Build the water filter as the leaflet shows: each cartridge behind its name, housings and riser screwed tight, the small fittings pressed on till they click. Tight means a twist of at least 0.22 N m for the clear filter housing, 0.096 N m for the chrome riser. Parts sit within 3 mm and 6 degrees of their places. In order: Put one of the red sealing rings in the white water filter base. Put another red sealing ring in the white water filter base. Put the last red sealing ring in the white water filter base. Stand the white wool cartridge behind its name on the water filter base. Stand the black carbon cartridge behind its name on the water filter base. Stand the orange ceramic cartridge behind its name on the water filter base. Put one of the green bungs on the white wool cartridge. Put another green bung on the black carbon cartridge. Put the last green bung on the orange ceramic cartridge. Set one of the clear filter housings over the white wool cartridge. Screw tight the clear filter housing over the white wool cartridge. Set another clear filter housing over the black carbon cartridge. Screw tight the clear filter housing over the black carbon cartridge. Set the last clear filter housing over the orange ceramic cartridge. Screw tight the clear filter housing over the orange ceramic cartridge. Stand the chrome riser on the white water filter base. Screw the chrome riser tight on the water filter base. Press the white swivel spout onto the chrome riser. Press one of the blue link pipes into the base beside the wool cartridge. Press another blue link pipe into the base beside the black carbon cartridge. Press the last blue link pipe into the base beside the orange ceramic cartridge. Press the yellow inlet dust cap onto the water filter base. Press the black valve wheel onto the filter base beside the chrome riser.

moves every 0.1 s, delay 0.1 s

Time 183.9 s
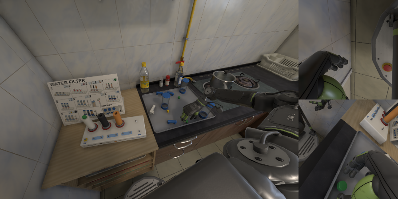C545 R566646346500600500404500471040t515520625i524574626m506575626r490540566l478539560e614562299 L438740205553561441570430489096t515512623i521394624m504394625r487393622l472396602e406622221 E475545

R499506499
hold
hold
R500499499500500499500t500506500i500495500m500494500
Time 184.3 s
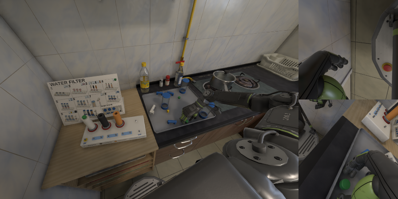C545 R566649346500600500404500471040t515520625i524574626m506575626r490540566l478539560e613562300 L438740205553561441570430489096t515512623i521394624m504394625r487393622l472396602e406622221 E475545

hold
Rt500505500i500494500m500494500
Rt500505500i500494500m500494500
Rt500505500i500494500m500494500
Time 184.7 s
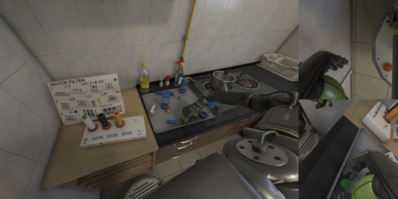C545 R566649346500600500404500471026t515526625i524567626m506567626r490540566l478539560e613562300 L438740205553561441570430489096t515512623i521394624m504394625r487393622l472396602e406622221 E475545

Rt500505500i500494500m500494500
Rt500505500i500494500m500494500
Rt500505500i500494500m500494500
Rt500500499i500494500m500499499
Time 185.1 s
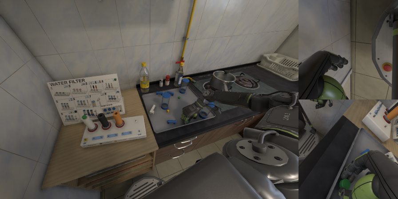C545 R566649346500600500404500471016t515530625i524560626m506561627r490540566l478539560e613562300 L438740205553561441570430489096t515512623i521394624m504394625r487393622l472396602e406622221 E475545

R499499499t500507498i499497499m500496498
Rt501513496i499496498m500494497r500500497l501501498
hold
R499497499r500500497l501500497
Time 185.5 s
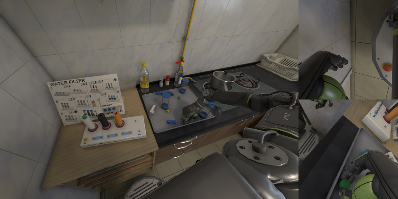C545 R566649346500600500404500471014t515531624i524560626m506560626r490540564l479540558e613562300 L438740205553561441570430489096t515512623i521394624m504394625r487393622l472396602e406622221 E475545

R498488499i499495498r500500497l500500498
R496478499500501500500r500500497l500500498
R485472498500503500500r500500497l500500498
R472471497500504500500
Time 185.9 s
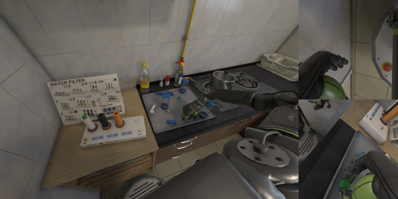C545 R563642346500600500404500473014t515531624i524559625m506560626r490540560l479540555e614560298 L438740205553561441570430489096t515512623i521394624m504394625r487393622l472396602e406622221 E475545

R460472496500504500500r500501497l500501498
R452474495500503501500
R447475494500503501500l500501498
R447477494500504500500r499501498l500501498
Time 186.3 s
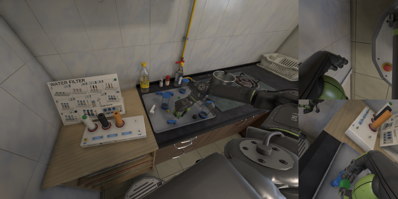C545 R545631344500600500403500478014t515531624i524559625m506560626r490541558l478541553e613560300 L438740205553561441570430489096t515512623i521394624m504394625r487393622l472396602e406622221 E475545

R447478494500505500500
R447479493500505500500
R447479493500505500500r500502499e480505523
R446478493500505500500e477503525
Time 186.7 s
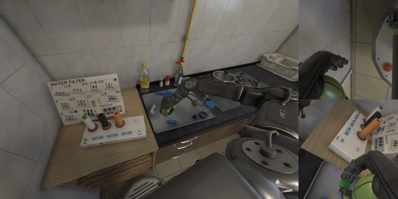C545 R525623342501600500401501484014t515531624i524559625m506560626r490542556l478542551e608563306 L438740205553561441570430489096t515512623i521394624m504394625r487393622l472396602e406622221 E475545

R447478493500506500500e473503526
R448479493500506500500e470503526
R447479493500506501500e465500527
R447479493501506501500
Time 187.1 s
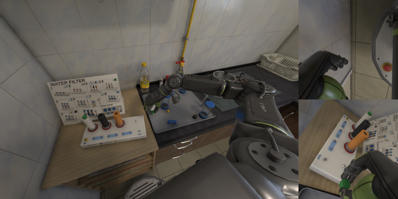C545 R499613340500600500400500493014t515531624i524559625m506560626r490543556l478542551e593564320 L438740204553561441570429489096t515512623i521394624m504394625r487393622l472396602e406622221 E475545

R448479493501506500500
R448478493500506500500
R448478493500506500500
R448479493501506500500
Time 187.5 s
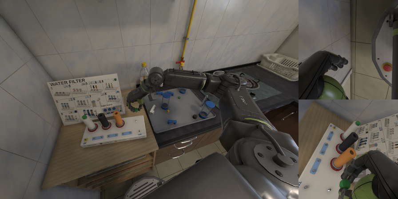C545 R477604337501600500400501502014t515531624i524559625m506560626r490543556l478542551e574562331 L438740204553561441570429489096t515512623i521394624m504394625r487393622l472396602e406622221 E475545

R448479493501506500500
R448479493501505500500e448485511
R448480492501505501500t501513496i499494498m500494497
R449483493501506501500t501514496m500493497
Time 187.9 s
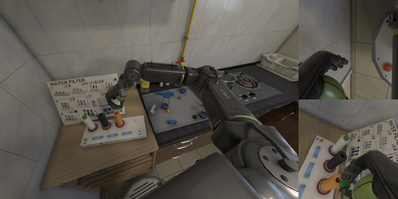C545 R454596335501600500401501510014t515531624i524559625m506560626r490543556l478542551e552556336 L439740204553561441570429489096t515512623i521394624m504394625r487393622l472396602e406621221 E475545

R451492493500506501500t501515496i498493498m500492497
R456504494501506500500
R467519496501505500500
R478529497501504501500
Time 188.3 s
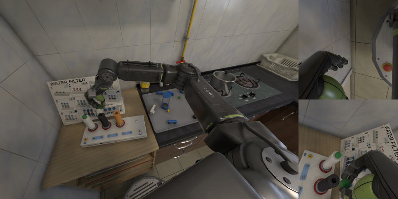C545 R435597333501600500402501519014t515531624i523560626m506561626r490543556l478542551e534556335 L439740205553561441570429489096t515512623i521394624m504394625r487393622l472396602e406621221 E475545

R490532498500503501500e490514497
R498527499500502501500
R501516499
hold
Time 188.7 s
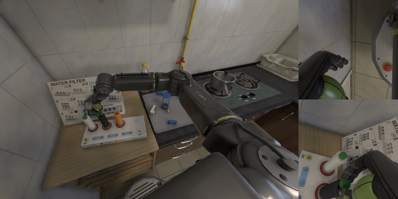C545 R432609333501600500402501522014t515531624i523560626m506561626r490543556l478542551e531562333 L439740204553561441570429489096t515512623i521394624m504394625r487393622l472396602e407622221 E475545

hold
hold
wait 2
R503499501
hold
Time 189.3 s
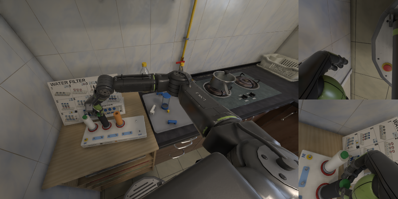C545 R432609333500600500402500522014t515531624i523560626m506561626r490543556l478542551e531562334 L439740204553561441570429489096t515512623i521394624m504394625r487393622l472396602e407622221 E475545

hold
hold
R502499500
R502500500501501500500
R502500501502501501500
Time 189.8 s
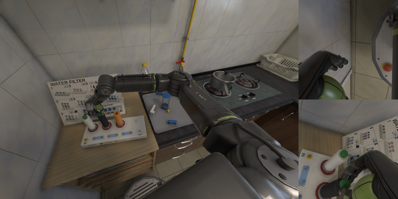C545 R433609333500600500403500522014t515531624i523560626m506561626r490543556l478542551e531562334 L439740204553561441570429489096t515512623i521394624m504394625r487393622l472396602e407622221 E475545

R501501501
R501501501501499501500
R501502500501499501500
R502504500
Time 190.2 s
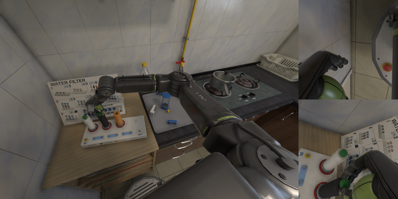C545 R432610334499600502402499522014t515531624i523560626m506561626r490543556l478542551e532563334 L439740204553561441570429489096t515512623i521394624m504394625r487393622l472396602e407622221 E475545

R502505500
R502504500
R501504499
R501503499
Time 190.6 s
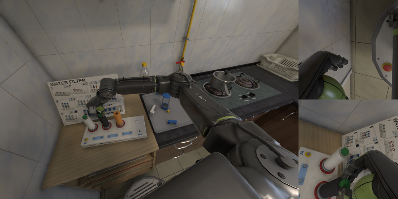C545 R432613334499600502402498522014t515531624i523560626m506561626r490543556l478542551e532564334 L439740204553561441570429489096t515512623i521394624m504394625r487393622l472396602e407622221 E475545

hold
R502499500
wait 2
R501499499
hold
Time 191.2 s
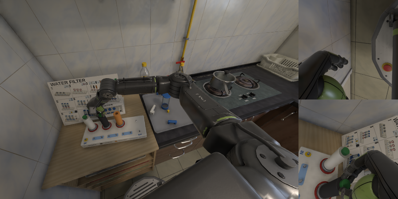C545 R432613334499600502402498522014t515531624i523560626m506560626r490543556l478542551e532565334 L439740204553561441570429489096t515512623i521394624m504394625r487393622l472396602e407622221 E475545

hold
R501498499t501508498i500496499m500496498
R501497499t500501500i500499500m500499500
Rt500498500i500502500m500502500
R502497499t500496500i499504500m500504500
R502495499t500492499i500510499m500510499r500499502l500500501
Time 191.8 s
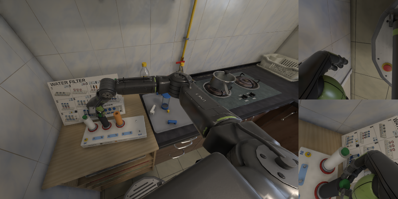C545 R432612334499600502402498522018t515529625i524561626m506562626r490543556l478542551e532564334 L439740204553561441570429489096t515512623i521394624m504394625r487393622l472396602e407622221 E475545

R501494500t500492499i500510499m500510499r500498504
R501496500t500496500i500506500m500505500r500497505l501498505
Rm500501500r500499506l501499503
Rt500501500l501498504
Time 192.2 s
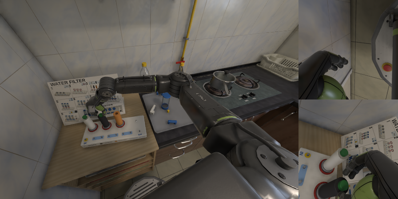C545 R432611334499600502402498522035t515522624i523571625m506572626r490541560l478540555e532564334 L439740204553561441570429489096t515512623i521394624m504394625r487393622l472396602e407622221 E475545

Rt500501500r500501503l501498503
R502498500500501500500t500497500i500503500m500503500r500500502
R503490500500502500500r500500502l500500502
R505483502500504501500
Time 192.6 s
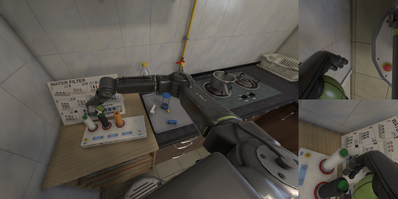C545 R433610334499600502403498523037t515521624i523573626m506573625r490541565l479538558e532563334 L439740204553561441570429489096t515512623i521394624m504394625r487393622l472396602e407622221 E475545

R514482507500507501500r500499501
R526485513500510500500
R537491519500511500500
R544496524500511500500
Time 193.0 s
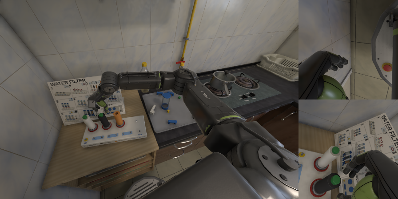C545 R440604338498600503406498534040t515519624i523574626m506574625r490540566l479539559e542560335 L439740204553561441570429489096t515512623i521394624m504394625r487393622l472396602e407622221 E475545

R548500525499511499500e542497501
R549501525499511500500e544497498
R548502525500513500500 Le500500500
R547503526500514500500
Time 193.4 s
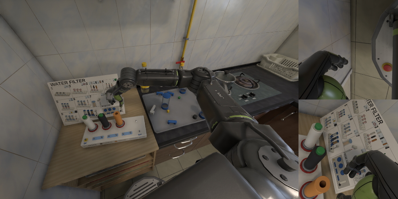C545 R458604347499600502412498547040t515519624i523574626m506574625r490540566l479539559e556560335 L439741204553561441570429489096t515512623i521394624m504394625r487393622l472396602e407622221 E475545

R548503525499515499500
R548501525499516499500e535497491
R548503526500517500500e534498489
R547502526500517500500e532499488
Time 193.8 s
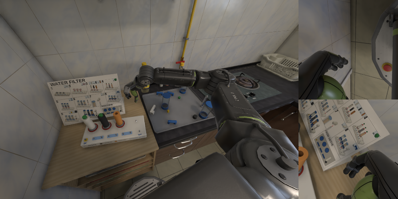C545 R481605360500600502427499568040t515519624i523574626m506574625r490540566l479539559e576560330 L439740204553561441570429489096t515512623i521394624m504394625r487393622l472396602e407622221 E475545

R547502525500517500500e528497488
R547503525500517499500
R547503525500517499500
R547502525500518500500
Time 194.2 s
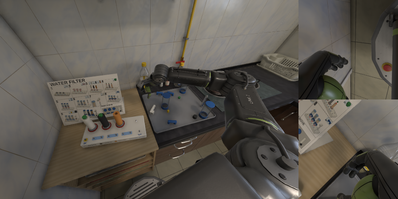C545 R501607371500600502447499585040t515519624i523574626m506574625r490540566l479539559e587559325 L438740204553561441570429489096t515512623i521394624m504394625r487393622l472396602e406622221 E475545

R547503525500518500500
R548503526500518500500
R547502525500518500500
R547502525500518500500
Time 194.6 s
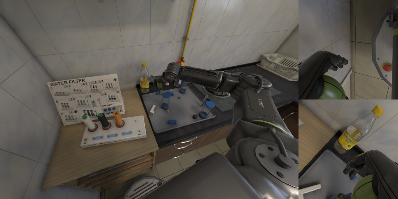C545 R521609382500600501471499596040t515519624i523574626m506574625r490540566l479539559e595560319 L438740204553561441570429489096t515512623i521394624m504394625r487393622l472396602e406622221 E475545

R547502525500517499500e509497493
R547502525500517499500e508496494
R546505525500517500500e505499496
R545510523500518500500e503503497
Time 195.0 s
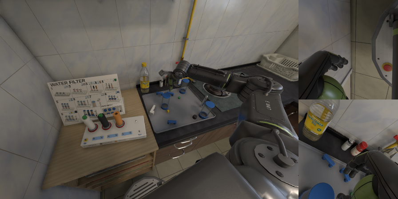C545 R542610393500600500497500600040t515519624i523574626m506574625r490540566l479539559e599559316 L438740204553561441570429489096t515512623i521394624m504394625r487393622l472396602e406622221 E475545

R543515522501518500500e500503500
R539522520501518499500
R533532517500518499500
R526538514500517500500
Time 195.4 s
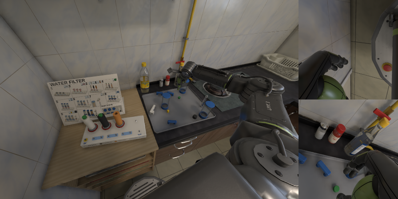C545 R558617402500600500520500598040t515519624i523574626m506574625r490540566l479539559e598561317 L438740204553561441570430489096t515512623i521394624m504394625r487393622l472396602e406622221 E475545

R518543509501515500500
R511543505501513499500
R505537501501509499500
R502528499501506500500
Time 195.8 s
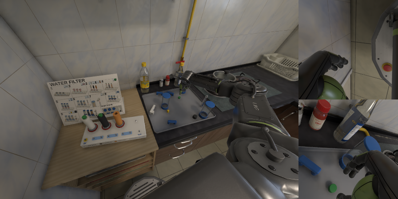C545 R567638407500600499544501590040t515519624i523574626m506574625r490540566l479539559e591569320 L438740204553561441570430489096t515512623i521394624m504394625r487393622l472396602e406622221 E475545

R500514499
hold
R500498499
hold
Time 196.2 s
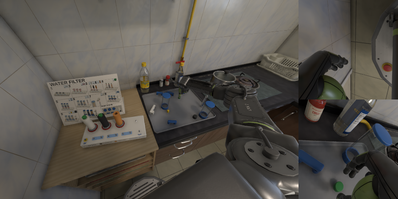C545 R568643407499600500547500588040t515519624i523574626m506574625r490540566l479539559e590571321 L438740204553561441570430489096t515512623i521394624m504394625r487393622l472396602e406622221 E475545

hold
hold
R498499498
R497498498
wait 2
